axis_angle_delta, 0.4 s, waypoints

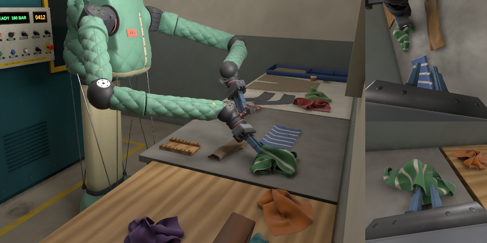R 989 -315 859, 81 -20 -56, -5 -96 26, 20. L 815 -70 939, 55 -39 -74, -61 42 -67, 29. Base. Camera 1350 -1549 1393, -47 82 -32, 86 51 2

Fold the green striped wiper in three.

right position: 0.1 0.0 0.0; gripper: 1.3
left position: 0.0 0.0 0.0
base: 0.0 0.0 0.0
